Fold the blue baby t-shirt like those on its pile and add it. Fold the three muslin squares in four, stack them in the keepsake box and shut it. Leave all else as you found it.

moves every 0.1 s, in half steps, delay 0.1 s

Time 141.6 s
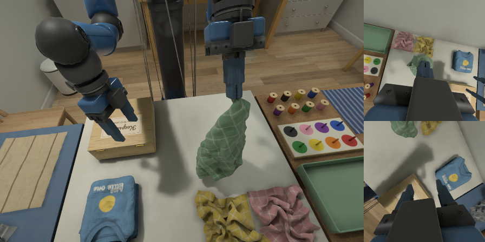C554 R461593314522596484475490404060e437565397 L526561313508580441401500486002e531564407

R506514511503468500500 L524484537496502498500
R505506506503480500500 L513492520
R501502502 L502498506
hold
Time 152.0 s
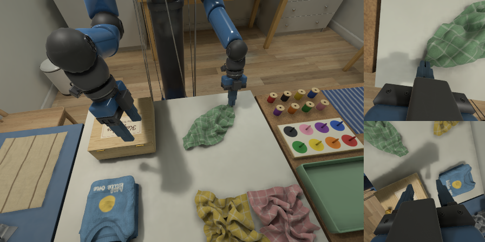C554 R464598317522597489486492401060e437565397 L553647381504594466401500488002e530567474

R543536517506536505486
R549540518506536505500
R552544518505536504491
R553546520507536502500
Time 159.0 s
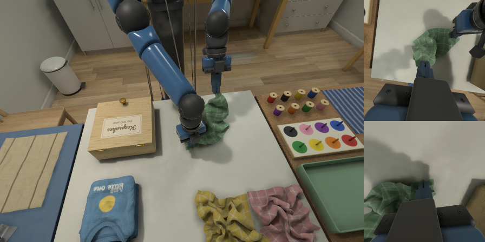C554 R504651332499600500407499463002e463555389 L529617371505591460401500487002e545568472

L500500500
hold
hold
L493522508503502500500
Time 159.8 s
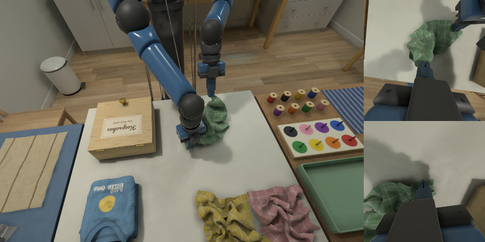C554 R504651332499600500407499463002e463555389 L526627375505593462401500488002e547567473

L489536516507500502524
L495518506
hold
hold
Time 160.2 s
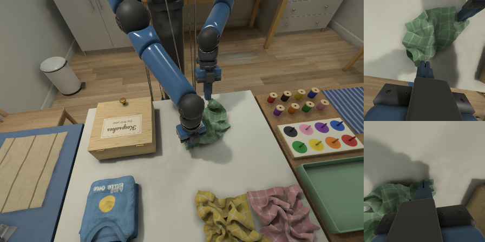C554 R504651331499600500407499463002e463555389 L524633377504594466401500488009e548567472

hold
L500500500
L501498502500498500500
L510482500505490504500
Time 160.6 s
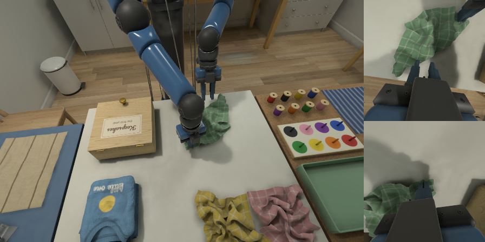C554 R504651332499600500407499463002e463555389 L524633377504594466401500488026e548567472

L519466498509482506500
L526460495510480507500
L533464490510478507500
L535480476512472509500
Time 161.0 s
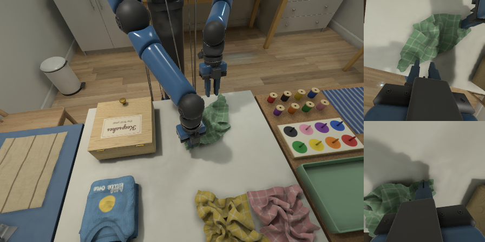C554 R504651332499600500407499463002e463555389 L528627377504596471403497477026e545568472

L532498460513468507500
L534506439512466506500
L533510422512466506500
L533514414512466506500
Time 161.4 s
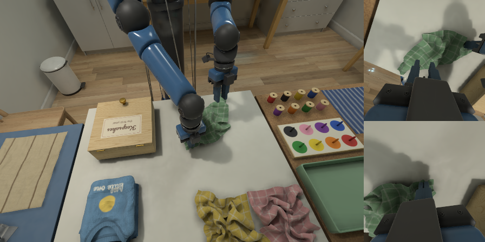C554 R504651332499600500407499463002e463555389 L536626367503598482412494452026e539571460

L530516414512468506500
L523518427513468507500
L515524443512466506500
L504538459510470503500
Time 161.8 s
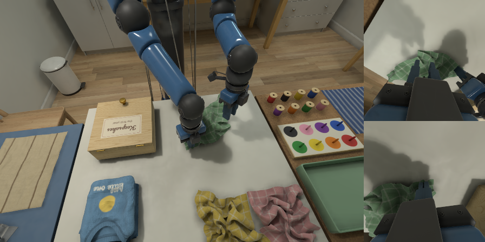C554 R504651332499600500407499463002e463555389 L542630349501600493428496431026e539572436

L492554473507476502500
L487560483507478502500
L486556485506478501500
L491534492503486500500
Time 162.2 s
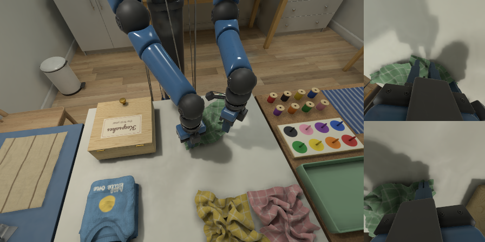C554 R504651332499600500407499463002e463555389 L541640344500600499441499419026e539570424

hold
hold
hold
L502512499
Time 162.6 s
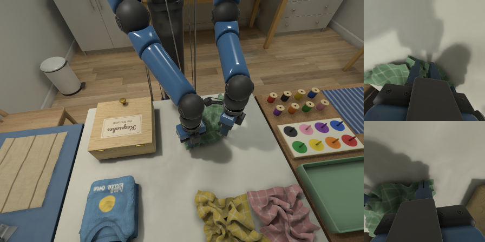C554 R504651332499600500407499463002e463555389 L540645343500600500446500416026e539569421

L504524495
L502524496
L502520499
L500514500
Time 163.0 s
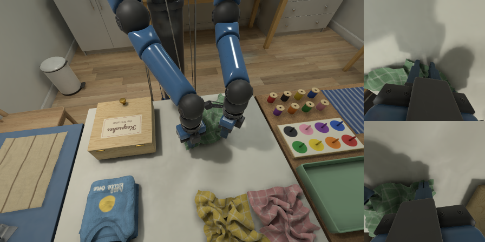C554 R504651332499600500407499463002e463555389 L540649343500600500446500416026e539569420

L500510500
L500506500
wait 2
L500502500500500500490
L500502500500500500490
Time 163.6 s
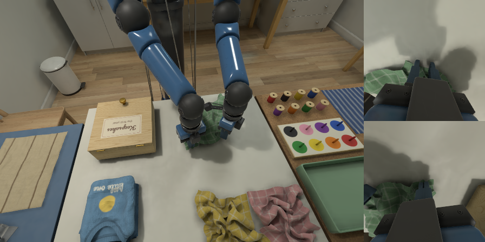C554 R504651332499600500407499463002e463555389 L540651343500600500446500416026e539569419

L500504500500500500490
hold
L500502500500500500490
hold
hold
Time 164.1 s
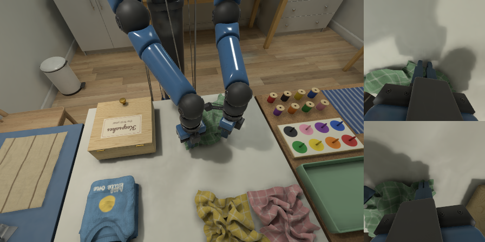C554 R504651332499600500407499463002e463555389 L540651343500600500446501416012e539568418

L500502500497500500494
L500502500497500500494
L501504502500500500495
hold
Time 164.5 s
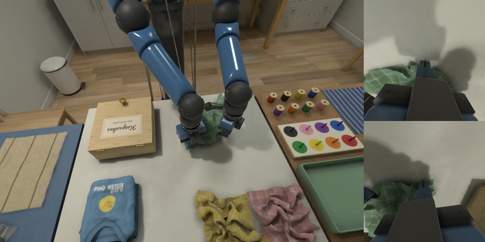C554 R504651332499600500407499463002e463555389 L540651342500600499446500416003e539569419

hold
hold
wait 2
R498486501499504498500 L503484500499510498500
R498466501496506498500 L506466501496520498500
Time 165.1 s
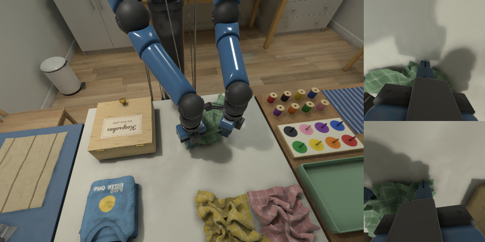C554 R504650332500600500407499464002e463555389 L541650343500600500445500416002e539569419

R498450504496506498500 L508452501496522498500
R498444507496508498500 L510444503498522497500
R498440507494508499500 L510440503496524495500
R498438507494506499500 L508440501495526496500
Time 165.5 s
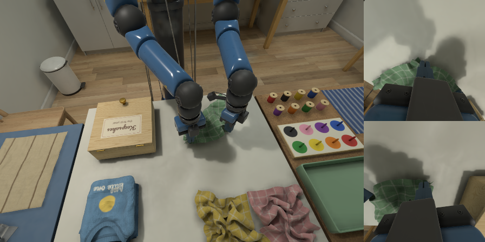C554 R504640332501600496405500469002e457561396 L542639343502600497432499427001e539570423

R498436507494506499500 L507438502495530496500
R499434508493508498500 L505434504494532495500
R500430513490508497500 L506428508491536494500
R499426516489508499500 L504424509491536494500
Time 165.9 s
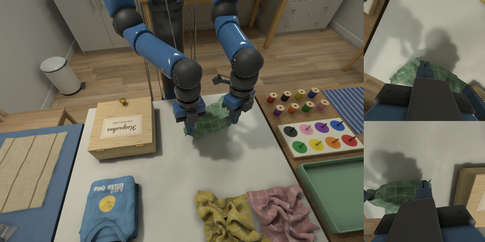C554 R503625334503600491403500474002e454565402 L544625343504599491417498445001e539571428

R501422517492508499500 L504424512494536495500
R501422517492508499500 L504424512494536495500
R501426517490508497500 L505426514491536494500
R500430520490508497500 L505428514491534494500
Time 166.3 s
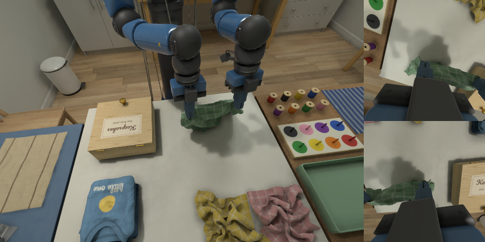C554 R503608338503598483402500480002e451567407 L545608346504598483405499470001e539571432

R500430523489506499500 L505430516489522496500
R501430524487506500500 L505430519488510497500
R501432527487504500500 L504432522488504497500
R500432530487504500500 L505432524487502500500
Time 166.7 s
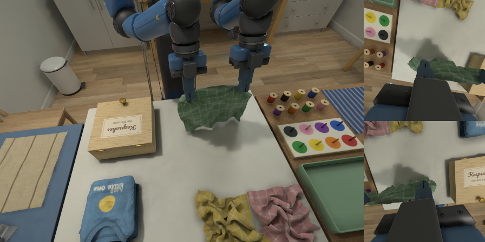C554 R503592343504596473401500485002e451568411 L546592350504596473401500484001e539572436

R502434529486504498500 L505436524487502500500
R502440526486504498500 L507440522488504497500
R500450523487502500500 L506450521488504497500
R499462518489502499500 L504462515488502497500
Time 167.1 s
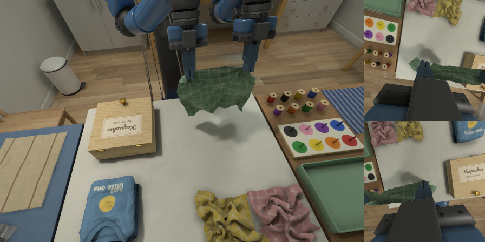C554 R504580349505593464401500487002e451568414 L547580354504594465401500486001e539572439

R499480511 L502478509493502498500
R498494504498502501500
L502500499500500500500
hold
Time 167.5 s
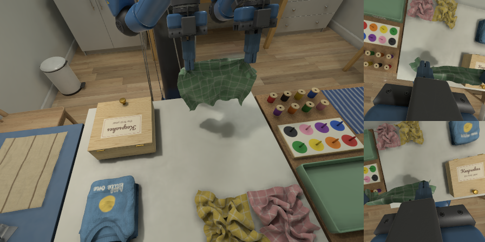C554 R504574352505591459401500488002e451569416 L547574357505591459401500488001e539572441

hold
R499502498
hold
hold
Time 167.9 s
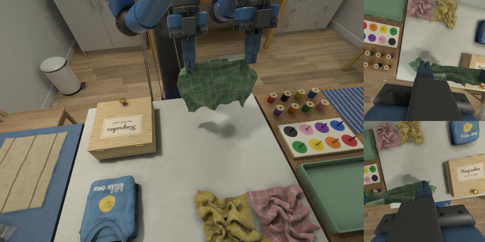C554 R504575351505591460401500489002e451569415 L547574356505591459401500488001e539572441

L502502499
hold
hold
hold
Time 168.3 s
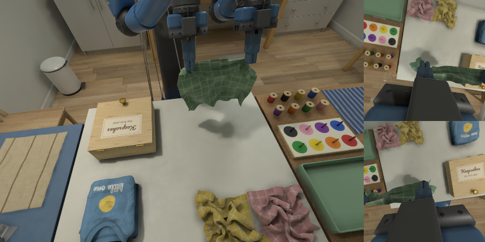C554 R504574351505591460401500489002e451569415 L547574356505591459401500488001e539572441

hold
hold
hold
hold
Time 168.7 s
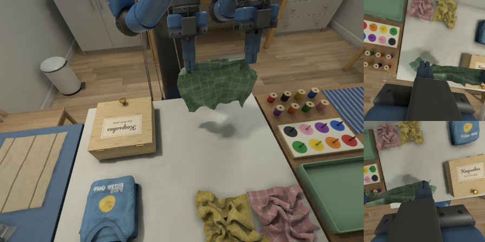C554 R504574351505591460401500489002e451569415 L547574356505591459401500488001e539572441

hold
hold
hold
hold
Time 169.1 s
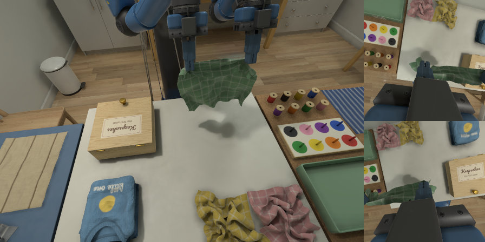C554 R504574351505591460401500489002e451569415 L547574356505591459401500488001e539572441

hold
hold
hold
hold
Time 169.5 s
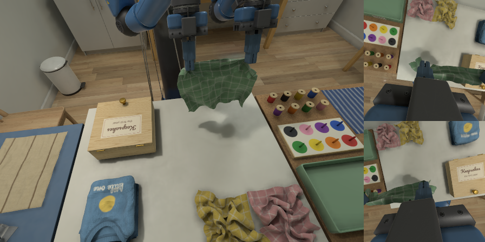C554 R504574351505591460401500489002e451569415 L547574356505591459401500488001e539572441

hold
hold
hold
hold
